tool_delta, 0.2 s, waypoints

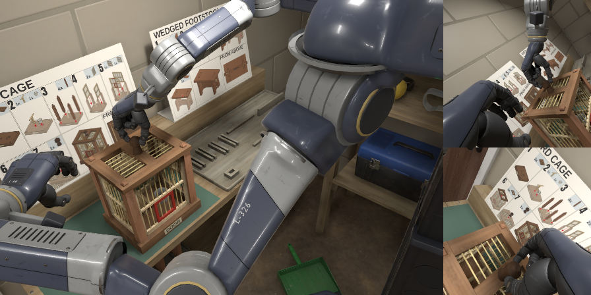R -233 484 677, -4 100 2, -96 -4 27, 12, tips 17 28 124, 15 67 126, 7 45 70, -10 42 62, -22 41 56. L -315 444 482, 5 82 57, -7 57 -82, 34, tips 15 -22 124, 21 -71 126, 4 -71 126, -13 -72 122, -28 -74 109. Base. Camera 751, -3 61 79, 100 5 0

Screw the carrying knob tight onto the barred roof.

R500500500500500500506t501496500i499504500m500500499r500500500l500500500 L500500500500500500501t500500500i500500500m500500500r500500500l500500500
